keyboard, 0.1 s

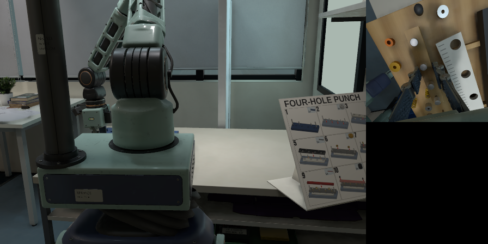R -282 399 1070, 5 100 -2, 14 2 99, 31. Base. Camera 439, -1 25 97, 100 2 0

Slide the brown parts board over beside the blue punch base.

> a4 w3 e1 x31
